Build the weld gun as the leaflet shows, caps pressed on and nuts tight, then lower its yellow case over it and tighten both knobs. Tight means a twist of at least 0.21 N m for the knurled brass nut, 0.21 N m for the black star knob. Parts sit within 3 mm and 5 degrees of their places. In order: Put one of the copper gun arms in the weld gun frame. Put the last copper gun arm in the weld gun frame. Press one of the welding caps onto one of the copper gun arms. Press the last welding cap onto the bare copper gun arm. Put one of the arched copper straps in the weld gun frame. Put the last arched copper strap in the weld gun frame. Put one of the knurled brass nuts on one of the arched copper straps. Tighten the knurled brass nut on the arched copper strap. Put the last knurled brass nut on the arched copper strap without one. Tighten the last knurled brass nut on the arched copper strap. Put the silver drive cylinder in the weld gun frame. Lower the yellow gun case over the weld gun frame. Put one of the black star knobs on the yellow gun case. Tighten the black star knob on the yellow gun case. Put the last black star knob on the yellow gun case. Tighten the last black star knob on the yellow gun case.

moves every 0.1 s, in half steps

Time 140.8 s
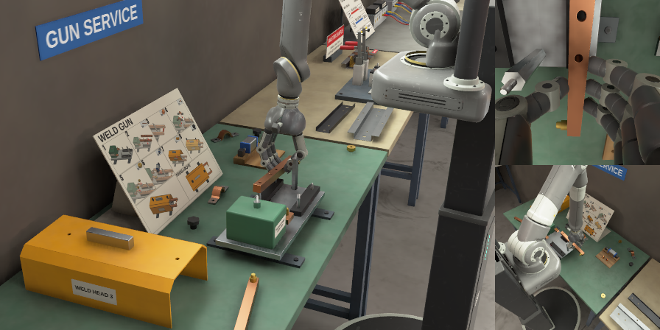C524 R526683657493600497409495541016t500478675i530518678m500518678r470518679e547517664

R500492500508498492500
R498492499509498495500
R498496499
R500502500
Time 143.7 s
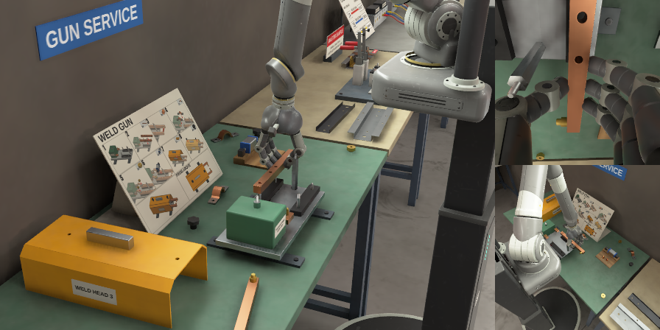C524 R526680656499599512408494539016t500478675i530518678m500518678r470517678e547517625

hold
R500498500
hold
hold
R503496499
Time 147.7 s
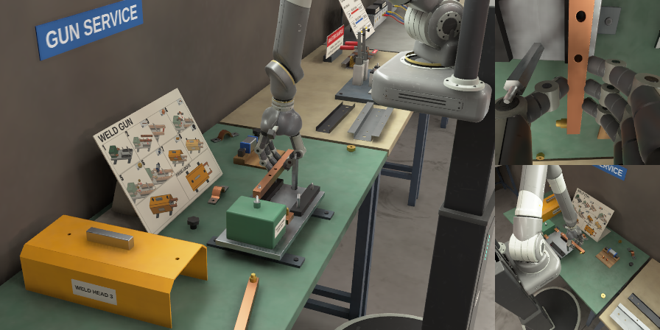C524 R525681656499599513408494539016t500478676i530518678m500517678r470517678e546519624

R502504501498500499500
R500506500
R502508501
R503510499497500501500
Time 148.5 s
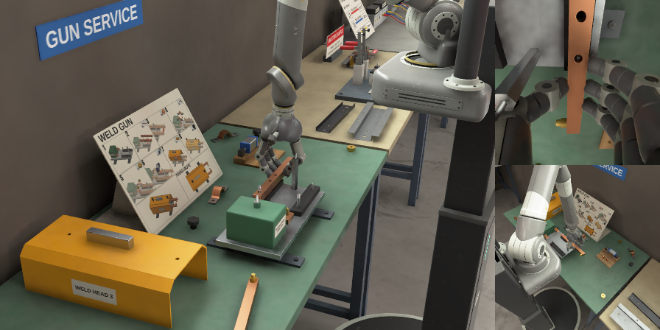C524 R525687656498600510408494539016t500478676i530517678m500517678r470517678e542521636

R503500499497500501500
hold
hold
Rt500516494i500492497m500492497r500492497
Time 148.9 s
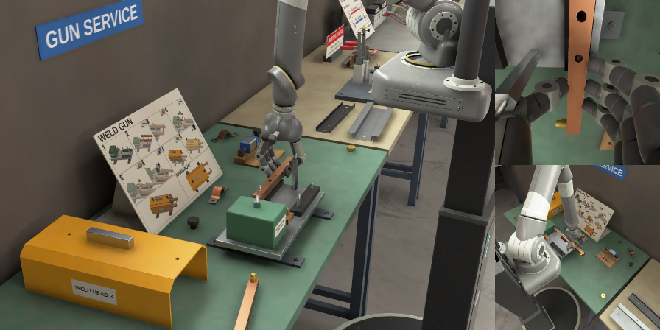C524 R525687656497600509408494539016t500478676i530518678m500517678r470517678e542520639

Rt500505498i500497499m500497499r500497499
Rt500499500i500501500m500501500r500501500
Rt500498500i500502500m500502500r500502500
Rt500497500i500503500m500503500r500503500
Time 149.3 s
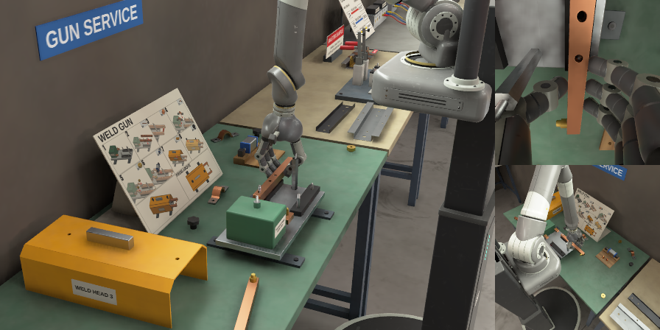C524 R525687656497600509408494539020t500476676i530520678m500520678r470519678e542520639

Rt500496500i500504500m500504500r500504500
Rt500492500i500509500m500509500r500510500
Rt500495500r500508500
Ri500505500
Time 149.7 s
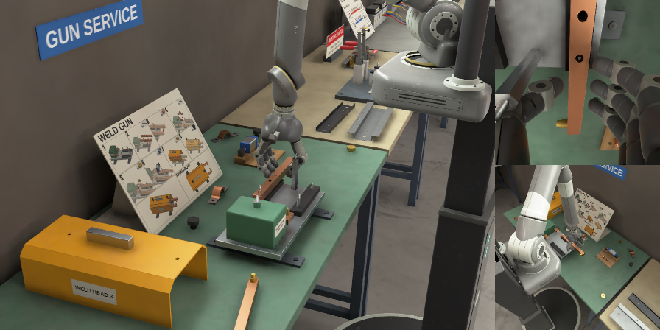C524 R526687656497600509408494539034t500470676i530528678m500528678r470528678e542521639

Rm500502500
hold
hold
R499464502t500498500i500502500m500502500r500502500
R500424500
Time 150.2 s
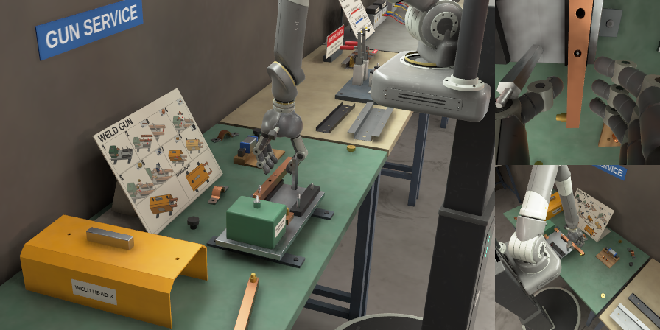C524 R525681657497600508408494539037t500469676i530529678m500529678r470529678e544518636

R500396496t500498500e577432420
R500386496e592428436
R493390482501486498500e595436444
R485400460500472496500e591448448
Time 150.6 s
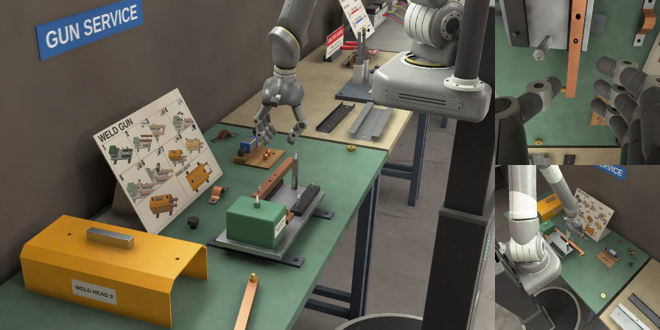C524 R524657653496600508405494532039t500468676i530530678m500530678r470530678e563503623

R473418431501456494500e572464455
R461442406501440494500e551480464
R462468389501428494500e529494469
R474488377501418494500e518500475
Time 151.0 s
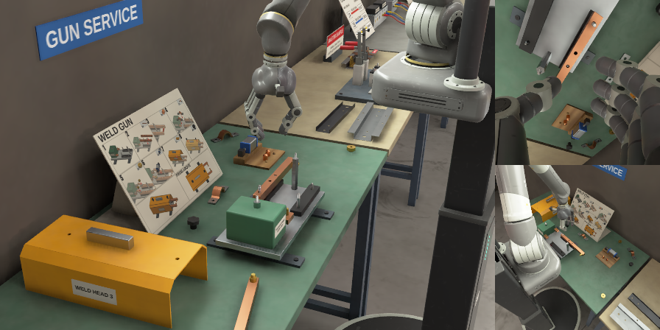C524 R517646632497600506401498484040t500468676i530530678m500530678r470530678e575497615

R490496373498416495500e512502479
R501500378498416495500
R501502380498416495500
R491504378495416496500
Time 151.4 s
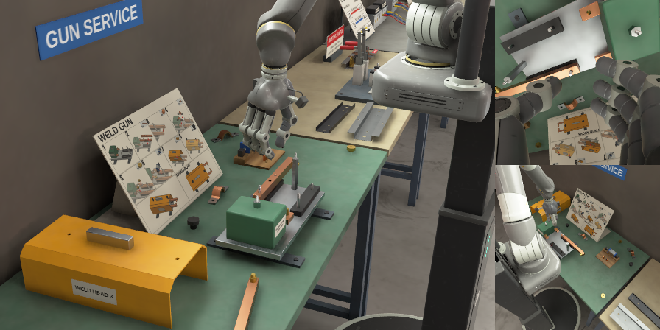C524 R517647608498600504426501433040t500468676i530530678m500530678r470531678e577498610

R482506378495416496500
R480508377497416497500
R479510375497416497500e473534466
R479512375497416497500e470540465
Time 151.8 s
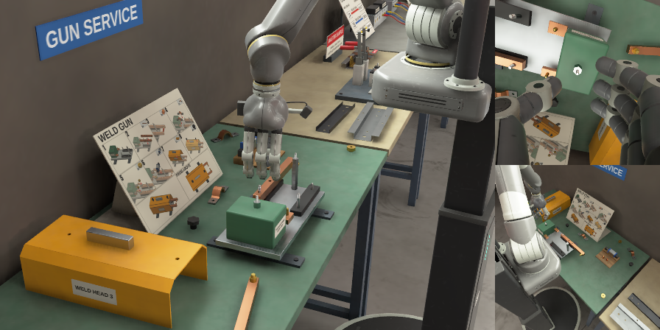C524 R512649577500600502491502400040t500468676i530530678m500530678r470531678e572504604

R477516374495416498500e464544469
R476516376495416498500
R478518377496416498500
R479520375495416498500
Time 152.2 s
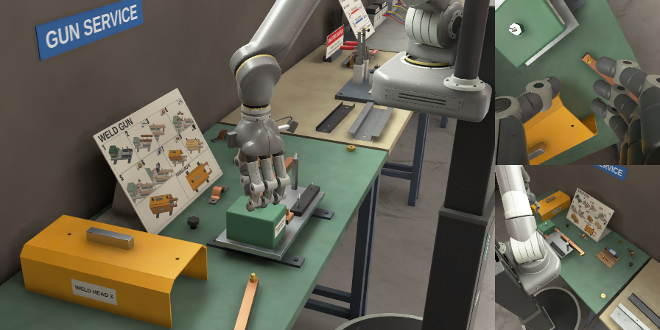C524 R507653548502600500554499416040t500468676i530530678m500530678r470531678e563516596

R479524375495416498500
R478528377495418498500
R480544386495424498500e469600451
R484568399494432499500
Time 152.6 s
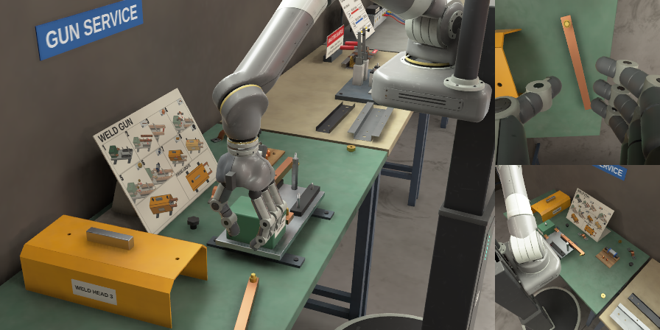C524 R502661522505600500592495462040t500468676i530530678m500530678r470531678e554536587

R489592425496448500500
R492610455496468500500
R494610478497486503500
R501600494497496503500
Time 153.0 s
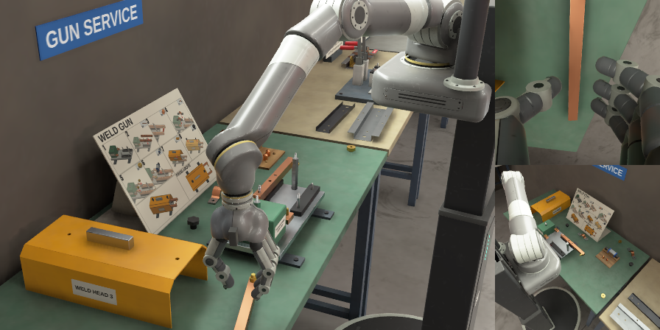C524 R501684513506600500598494483040t500468676i530530678m500530678r470531678e550562579

R503580499
R499564502
R499540502
R501518503
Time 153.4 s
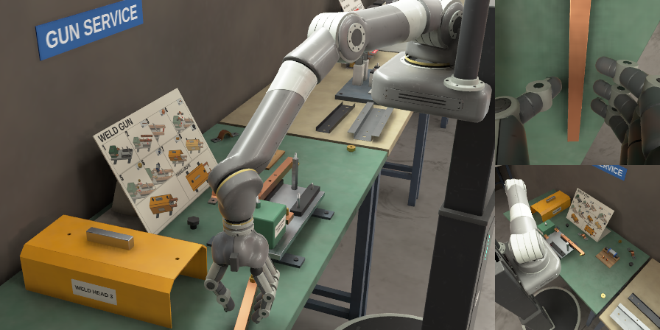C524 R501696513506600499598494483040t500468676i530530678m500530678r470531678e549573578

hold
hold
hold
hold
R501516503
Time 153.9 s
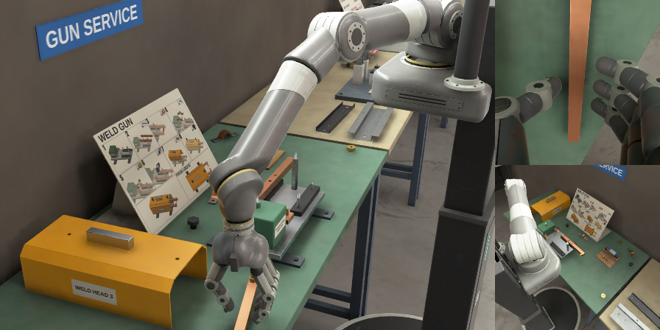C524 R501696513505600499598494483040t500468676i530530678m500530678r470531678e549573578

R502530505
R502530505501500498500
R501518503
R502508501
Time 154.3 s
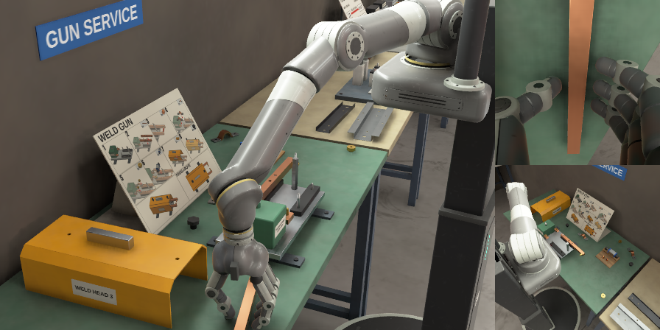C524 R501702514506600499598494483040t500468676i530530678m500530678r470531678e549578578

hold
R500500500
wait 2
Rt500499500
Rt500508500i500491500m500491500r500491500
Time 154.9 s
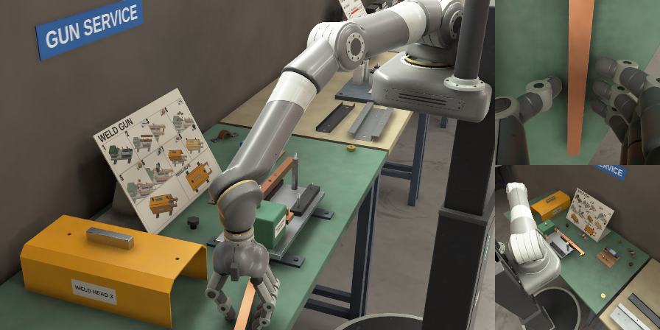C524 R501702514506600499598494483039t500468676i530530678m500530678r470530678e549578578

Rt500512500i500487500m500488500r500487500
Rt500512500i500487500m500488500r500487500
Rt500510500i500493500m500494500r500494500
Rt500499500i500498500m500494500r500495500
Rt500507497i500495498m500496498r500495498
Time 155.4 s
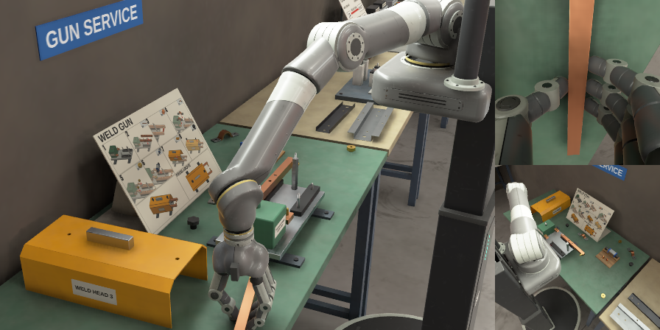C524 R501702514506600499598494483019t500477677i530519679m500519679r470519679e549578578

Rt500514494i500491496m500492497r500491496
Rt500520492i500489496m500491496r500490496
Rt500520492i500489496r500490496
Rt500520491m500491496
Rr500489496
hold
R500496500
R500490500
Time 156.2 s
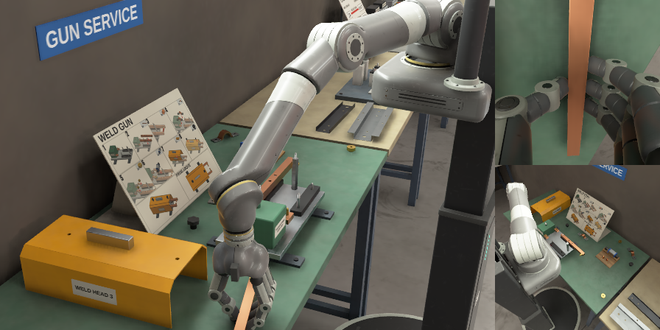C524 R501702514506600499598494483016t500478675i530518678m500518678r470518678e549578578

R500478500
R500462500
R498458499
R500466500
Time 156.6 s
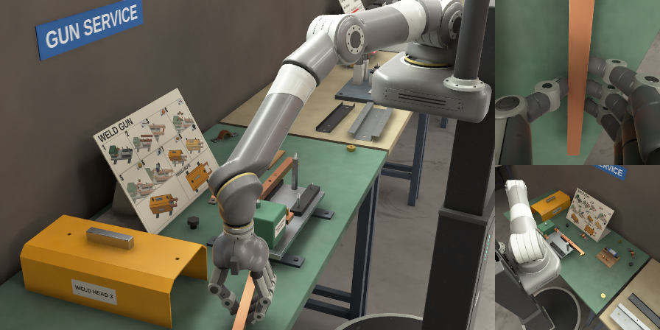C524 R501697513506600499598494483016t500478675i530518678m500518678r470518678e549574578

hold
hold
hold
R501460503
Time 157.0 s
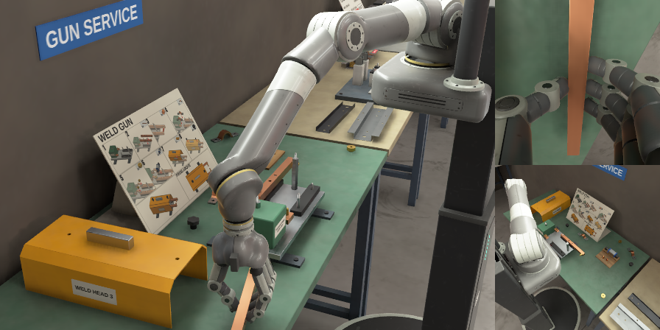C524 R501696513506600499598494483016t500478675i530518678m500518678r470518678e549573578

R501428503
R499398502
R504388506
R506384520500502500500e512402516
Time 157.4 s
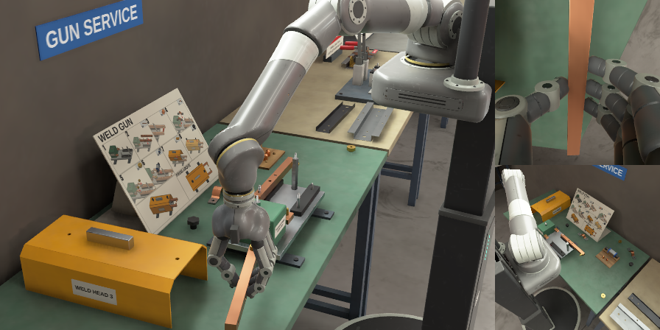C524 R501678514506600499598494483016t500478675i530518678m500518678r470518678e550557581

R511394540500506500500
R514416563500512500500
R514442578501518498500
R509466583503524499500
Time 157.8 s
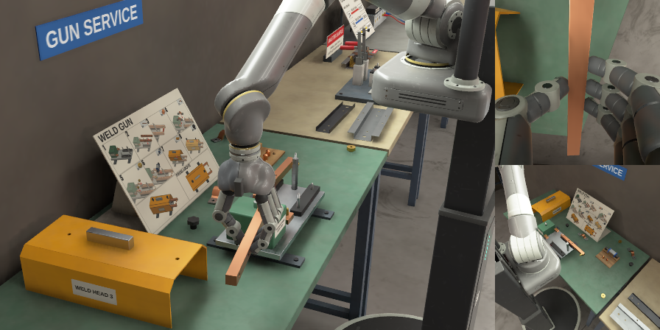C524 R504661526505600498597494475016t500478675i530518678m500518678r470518678e553535590

R505480579503530499500
R509484585501538498500
R512484593501544498500
R513484600500550500500e517448536
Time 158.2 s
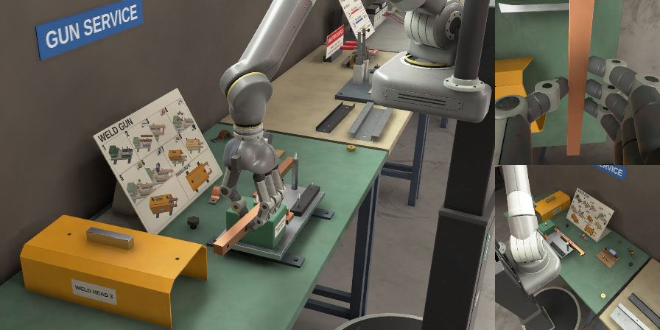C524 R505659545505600497586494448016t500478675i530518678m500518678r470518678e554523599

R514486598500552500500e520452533
R513488593501554498500
R515490590501556498500
R514490587500556500500
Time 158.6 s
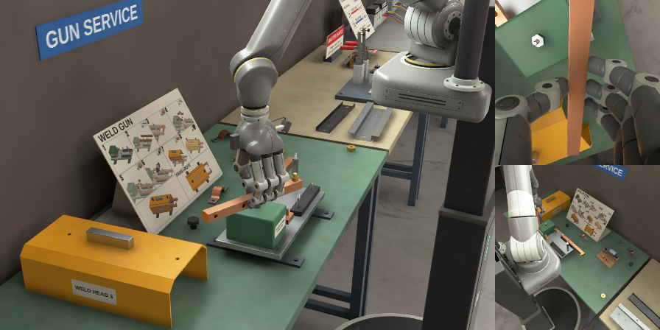C524 R508658566503600495557494418016t500478675i530518678m500518678r470518678e558513607

R514490583502554501500
R515490579503554499500
R514490576501554498500
R514492576500554500500e517478516
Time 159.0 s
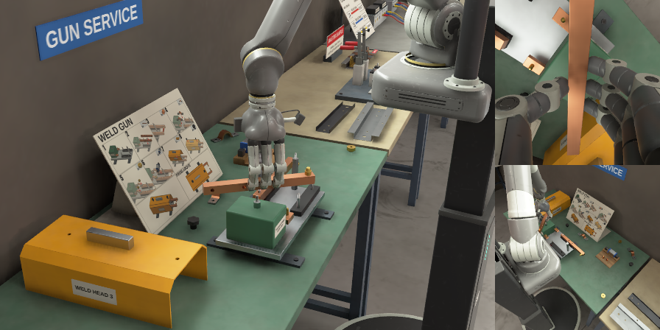C524 R511657583501600494517494402016t500478675i530518678m500518678r470518678e562507613

R515492574500554500500e519480513
R517492571503556499500
R512492567502556501500
R505494563500554500500
